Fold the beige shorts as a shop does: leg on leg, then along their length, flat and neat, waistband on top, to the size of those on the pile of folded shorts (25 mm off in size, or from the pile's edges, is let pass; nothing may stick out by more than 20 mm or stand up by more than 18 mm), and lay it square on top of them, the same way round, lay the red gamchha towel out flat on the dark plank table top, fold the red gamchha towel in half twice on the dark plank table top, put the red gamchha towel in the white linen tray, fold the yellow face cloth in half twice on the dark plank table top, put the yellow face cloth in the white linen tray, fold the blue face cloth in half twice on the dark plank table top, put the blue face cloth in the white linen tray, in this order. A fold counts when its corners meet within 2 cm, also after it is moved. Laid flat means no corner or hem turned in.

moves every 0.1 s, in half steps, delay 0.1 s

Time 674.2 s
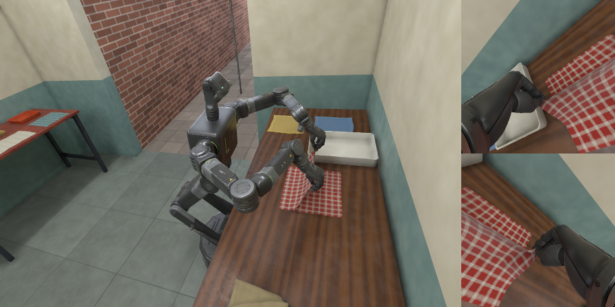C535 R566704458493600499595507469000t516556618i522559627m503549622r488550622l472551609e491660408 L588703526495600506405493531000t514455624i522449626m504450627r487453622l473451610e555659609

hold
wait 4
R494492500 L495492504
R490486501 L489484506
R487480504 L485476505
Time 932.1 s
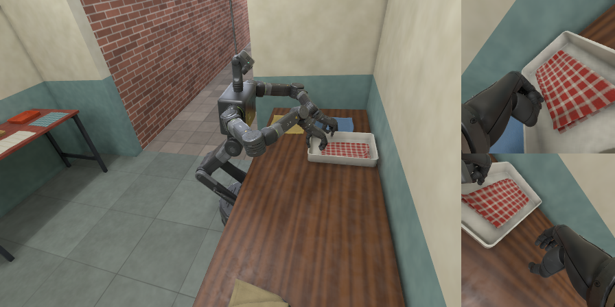C535 R587700527491600496599508486042t515518624i521575626m504575625r487576622l472578610e505655483 L629724585518598500406517530000t521456580i518453624m506456574r490460566l478461559e592680672

L548502474497500490500e502498472
L561502468497500490500e502498466
L567504466494500489500e502502460
L565508467494500489500e499508458
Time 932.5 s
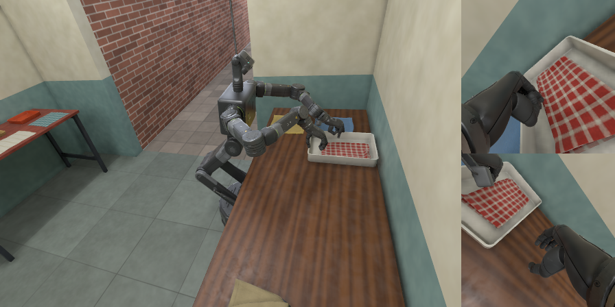C535 R587700527491600496599508486042t515518624i521575626m504575625r487576622l472578610e505655483 L640724579523597499407523530000t521456580i518453624m506456574r490460566l478461559e592680667

L562510470496500489500e497508457
L560512470496500489500e494510456
L556514472494500489500e492510456
L555518474494500489500
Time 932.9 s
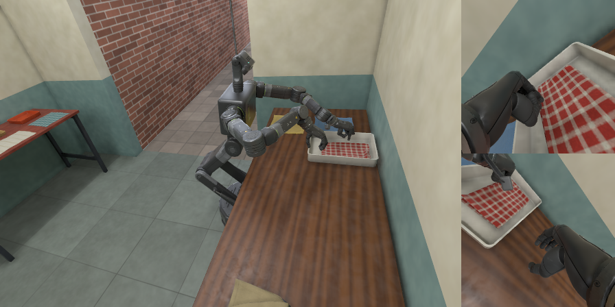C535 R587700527491600496599508486042t515518624i521575626m504575625r487576622l472578610e505655483 L653727572530595496409530529000t521456580i518453624m506456574r490460566l478461559e591681659

L551520477496500489500
L550524478497500490500
L546530481497500490500
L543536482497500490500
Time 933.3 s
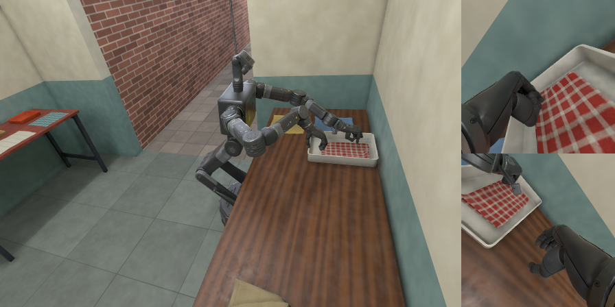C535 R587700527491600496599508486042t515518624i521575626m504575625r487576622l472578610e505655483 L663731567536593494411536529000t521456580i518453624m506456574r490460566l478461559e589684649

L534536487498500492500
L523530493496500495500
L510518499497500497500
L503506501
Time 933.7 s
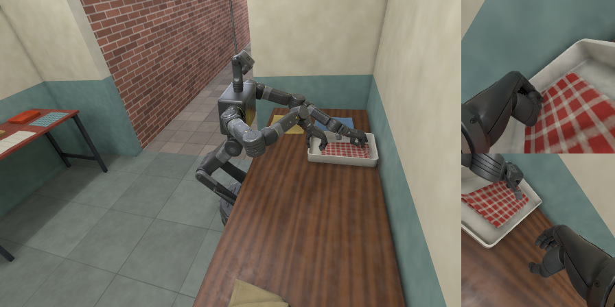C535 R587700527491600496599508486042t515518624i521575626m504575625r487576622l472578610e505655483 L670738564540592493413540528000t521456580i518453624m506456574r490460566l478461559e586687640

hold
hold
L499500504
L497502505
L496504508
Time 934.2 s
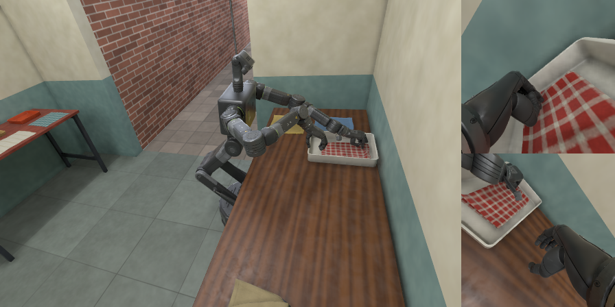C535 R587700527491600496599508486042t515518624i521575626m504575625r487576622l472578610e505655483 L670739564540591492413541528000t521456580i518453624m506456574r490460566l478461559e585688639

L497504509
L495502510
L495500510
L495498510
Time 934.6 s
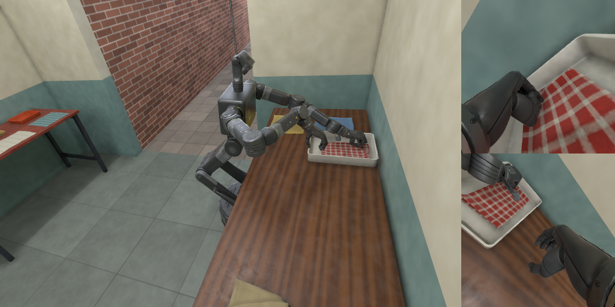C535 R587700527491600496599508486042t514518624i521575626m504575625r487576622l472578610e505655483 L670740566540591492413541528000t521456580i518453624m506456574r490460566l478461559e586689641

L495500512
L493500511
L494500513
L494498513
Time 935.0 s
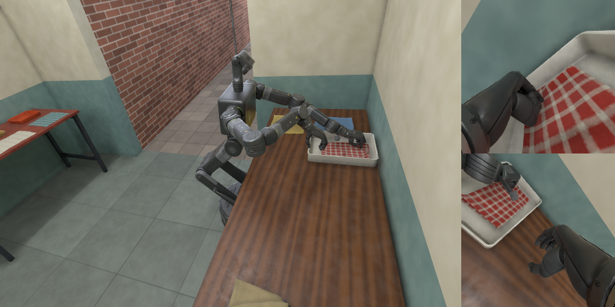C535 R587700527491600496599508486042t515518624i521575626m504575625r487576622l472578610e505655483 L669740567540591492413541528000t521456580i518453624m506456574r490460566l478461559e586689644

L494498514
L494498513
L494498513
L494498513i499499500e506494513
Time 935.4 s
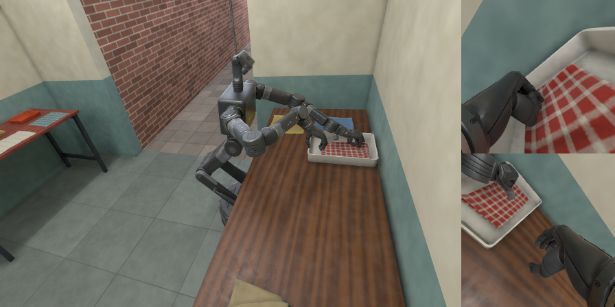C535 R587700527491600496599508486042t515518624i521575626m504575625r487576622l472578610e505655483 L668741569540591492413541528000t521456580i518453624m506456574r490460566l478461559e587690647

L494498513
L494498514
L492498513
L493498511
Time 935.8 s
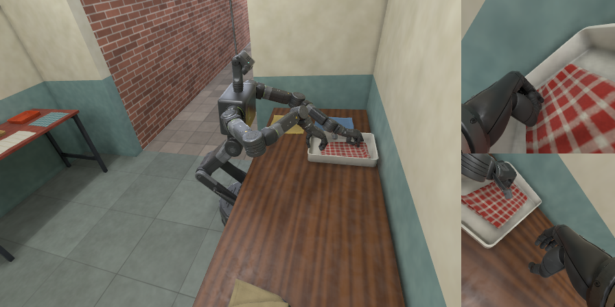C535 R587700527491600496599508486042t515518624i521575626m504575625r487576622l472578610e505655483 L667741572540591492413541528000t521456580i517454624m506456574r490460566l478461559e588689650

L495498510i499497501
hold
Li499497501
hold
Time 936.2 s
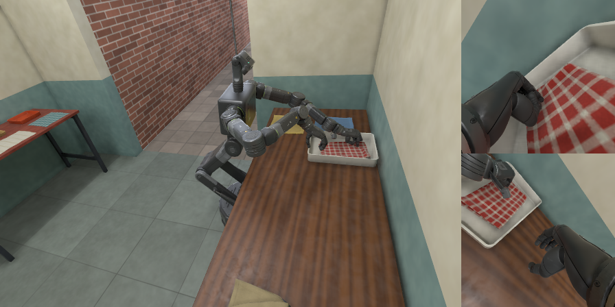C535 R587700527491600496599508486042t515518624i521575626m504575625r487576622l472578610e505655483 L666741573540591492413541528000t521456580i517451625m506456574r490460566l478461559e588689652

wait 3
Rt504501500i500503500
Rt527514499i501519499m500510502r500504500 Li500501500
Rt548536487i503543491m500534502r499520501l498507499
Rt547555470i504552481m500554493r497538496l493523493
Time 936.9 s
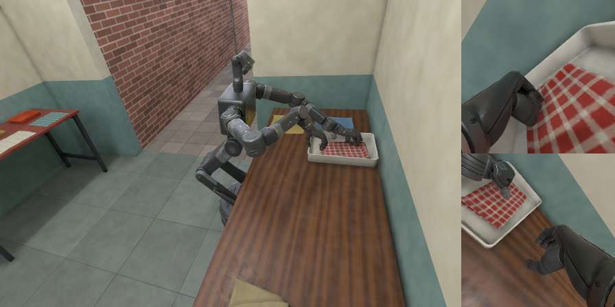C535 R587700527491600496599508486045t533526625i522589625m504582627r487579622l472579610e505655483 L666741573540591492413541528000t521456580i517451625m506456574r490460566l478461559e588689652

Rt521563457i504543476m501557480r496551484l490532486
Rt490553462i502521485r497540481l491532480 Li500501500
Rt489528478i501508493r498527482l495519486
Rt493510492i500501499m500508493r500508494l499507494
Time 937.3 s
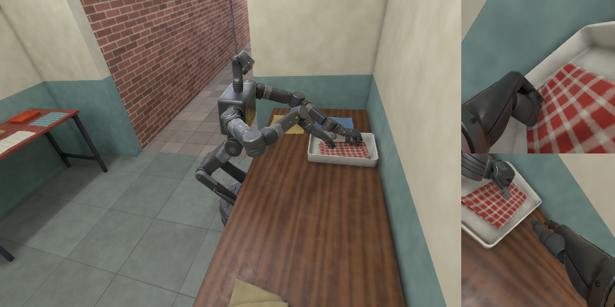C535 R587700527491600496599508486030t563597578i526639602m505645610r483635606l462616592e505655483 L666741573540591492413541528000t521456580i517452625m506456574r490460566l478461559e588689652

Rt500495504i494482515m499486509r500494505l500502498
Rt494481512i491450526m499440518r502460518l501483511
Rt484467513i493423521m501405490r505416501l509442511
Rt472459503i497435507m502420456r506415464l515424484
